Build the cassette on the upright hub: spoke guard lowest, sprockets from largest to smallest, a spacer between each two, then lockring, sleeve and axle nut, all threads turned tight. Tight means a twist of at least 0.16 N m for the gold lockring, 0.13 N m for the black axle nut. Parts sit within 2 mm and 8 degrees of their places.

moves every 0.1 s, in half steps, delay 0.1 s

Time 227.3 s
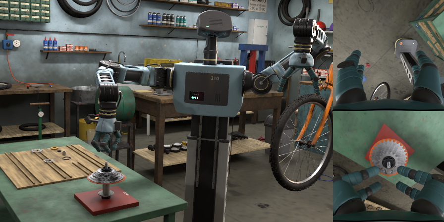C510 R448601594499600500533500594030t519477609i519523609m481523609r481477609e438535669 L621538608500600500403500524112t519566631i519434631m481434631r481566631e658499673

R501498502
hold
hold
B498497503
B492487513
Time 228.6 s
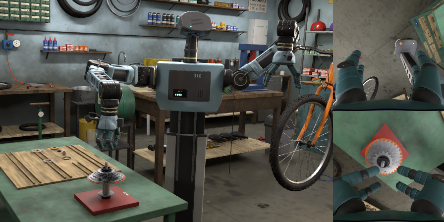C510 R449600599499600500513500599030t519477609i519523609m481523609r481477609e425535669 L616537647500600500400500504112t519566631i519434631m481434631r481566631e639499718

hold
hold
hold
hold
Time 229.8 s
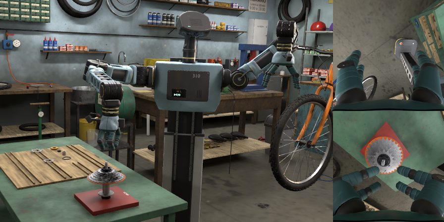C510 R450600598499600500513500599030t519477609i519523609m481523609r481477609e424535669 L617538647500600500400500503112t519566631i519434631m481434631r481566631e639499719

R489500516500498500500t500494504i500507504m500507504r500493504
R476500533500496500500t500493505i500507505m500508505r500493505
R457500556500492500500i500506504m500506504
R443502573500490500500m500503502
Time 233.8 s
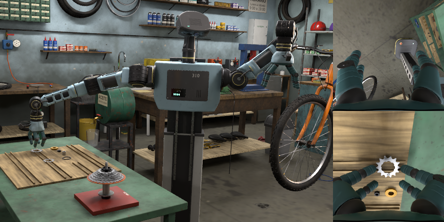C510 R338639738500600500443500582044t519470614i519530614m481530614r481470614e409559754 L616538647500600500400500503112t519566631i519434631m481434631r481566631e639498719

hold
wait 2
R503498498
hold
hold
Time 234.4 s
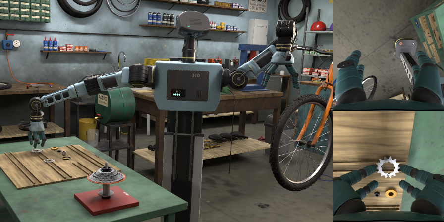C510 R338639738500600500443500582044t519470614i519530614m481530614r481470614e409559754 L616538647500600500400500503112t519566631i519434631m481434631r481566631e639498719

hold
hold
R499516498
R498530497500498500500
R497538495
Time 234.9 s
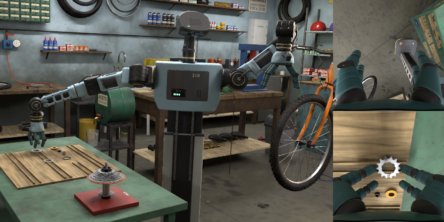C510 R338641738500600500443500582044t519470614i519530614m481530614r481470614e408560752 L616538647500600500400500503112t519566631i519434631m481434631r481566631e639498719

R500534496
R502522499
hold
hold
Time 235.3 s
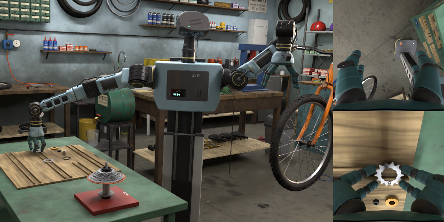C510 R338645737500600500443500582044t519470614i519530614m481530614r481470614e408562750 L616538647500600500400500503112t519566631i519434631m481434631r481566631e639498719

Rt500504496i500496496m500496496r500504496
Rt500501500i500499500m500499500r500501500
Rt500503499i500495498m500495498r500505498
Rt500505498i500492497m500492497r500508497
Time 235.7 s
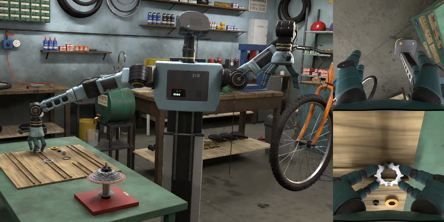C510 R338646737500600500443500582039t519472613i519527613m481528613r481473612e408562750 L616538647500600500400500503112t519566631i519434631m481434631r481566631e639498719

hold
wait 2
R500494500
R500490500
R500484500
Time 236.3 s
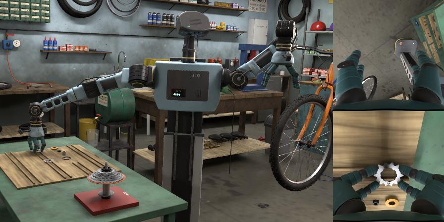C510 R338645737500600500443500582038t519473612i519527612m481527612r481473612e408562750 L616538647500600500400500503112t519566631i519434631m481434631r481566631e639498719

R503478501
R503472501
R503470501
R501478502
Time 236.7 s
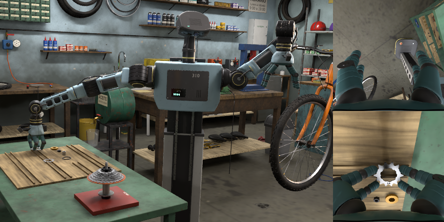C510 R338642737500600500443500582038t519473612i519527612m481527612r481473612e408559752 L616538647500600500400500503112t519566631i519434631m481434631r481566631e639498719

R501488502
hold
hold
R512494486
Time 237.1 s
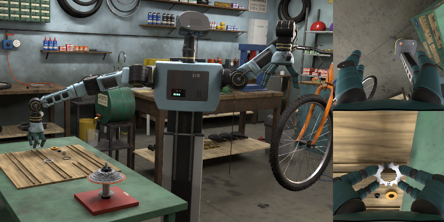C510 R338640737500600500443500582038t519473612i519527612m481527612r481473612e408559752 L616538647500600500400500503112t519566631i519434631m481434631r481566631e639498719

R527488470e513496525
R542482449
R553478436501500497500
R561476422
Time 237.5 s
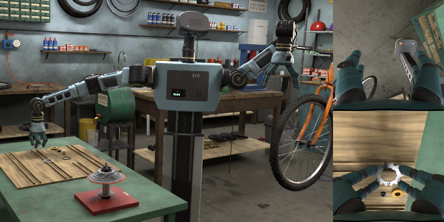C510 R343638730500600501443499582038t519473612i519527612m481527612r481473612e410557757 L616538647500600500400500503112t519566631i519434631m481434631r481566631e639498719

R568474415
R571474411501500497500e505488513
R572472410e501492506
R572472410501500497500e496494498
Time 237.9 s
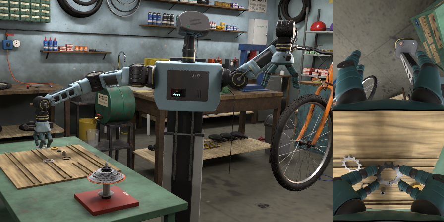C510 R354634716501600501443499582038t519473612i519527612m481527612r481473612e411554760 L616538647500600500400500503112t519566631i519434631m481434631r481566631e639498719

R570472410501500497500e492492491
R570472410501500495500e486492480
R570472410e483492475
R572472410e485496474
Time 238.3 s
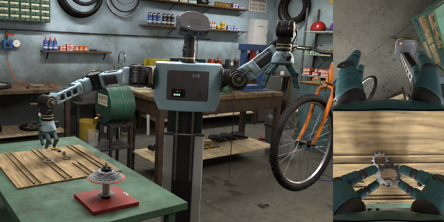C510 R366629701502600502443499582038t519473612i519527612m481527612r481473612e409553757 L616538647500600500400500503112t519566631i519434631m481434631r481566631e639499719

R572472410501500497500e482494469
R571472411501502497500e479496461
R571474411e476496452
R571472411500500496500e476494447
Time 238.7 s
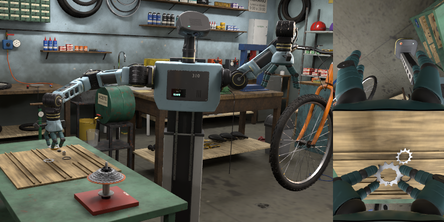C510 R379624684503600503443499582038t519473612i519527612m481527612r481473612e406552752 L616538647500600500400500503112t519566631i519434631m481434631r481566631e639498719

R571472411500500496500e475492443
R569472412e476492435
R571472411501500497500
R569472412501500497500
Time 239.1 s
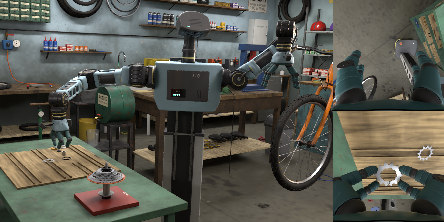C510 R389620670505600504443500582038t519473612i519527612m481527612r481473612e402550742 L616538647500600500400500503112t519566631i519434631m481434631r481566631e639499719

R569472412
R571472411501500497500
R571472411501500497500
R572472413501500497500
